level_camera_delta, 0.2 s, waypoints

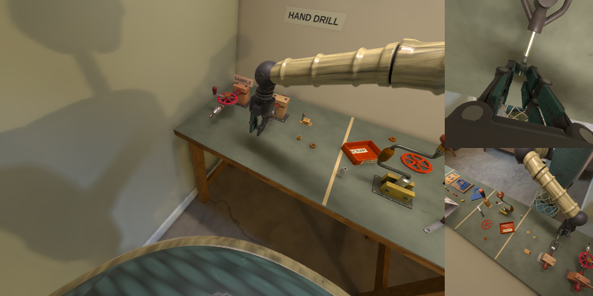R 147 523 602, -2 100 -3, 83 0 -56, 22. Base. Camera 1389, 0 73 68, 100 0 0

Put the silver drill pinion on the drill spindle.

R503500505500500500480 B500500500
